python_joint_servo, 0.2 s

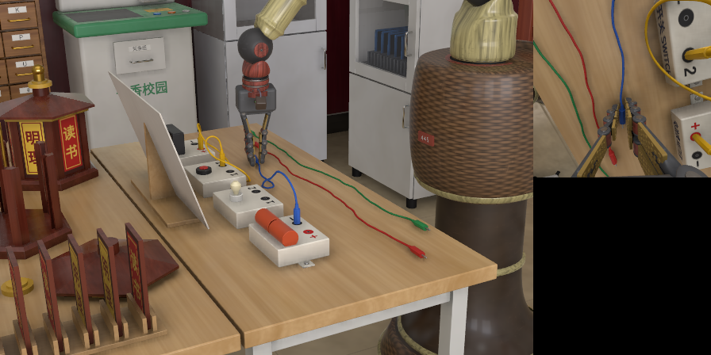R joints 12 19 68 54 -8 39 100, 609 -145 801, -1 -8 -100, 96 -27 1, 12. Torso joints 260. Camera 1400 1476 1407, -42 -84 -35, -89 46 -3
arm.servo_j([0.208, 0.325, 1.188, 0.943, -0.132, 0.682, 1.743])
arm.gripper.move(0.012)
torso.move(0.260)

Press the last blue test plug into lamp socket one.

arm.servo_j([0.207, 0.328, 1.188, 0.942, -0.133, 0.684, 1.742])
arm.gripper.move(0.000)
